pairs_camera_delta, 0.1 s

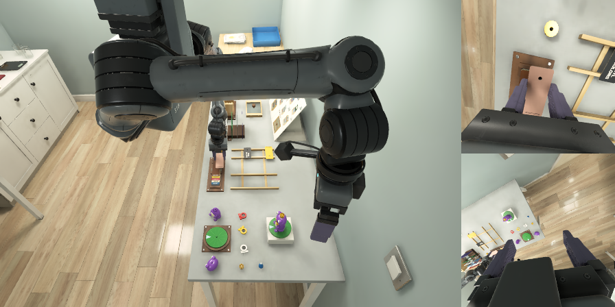R 175 112 505, 5 69 72, -28 70 -66, 94. L -60 20 1440, 5 69 72, 100 -4 -3, 41. Base. Camera 1109, -5 -69 -72

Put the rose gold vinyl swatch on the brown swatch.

R: position x=+0 y=+0 z=+0 | L: position x=-17 y=+18 z=-9 rotation rx=+0.1 ry=+1.0 rz=+1.1 grip=-4 | base forward=+0 left=+0 turn_left=+0.0
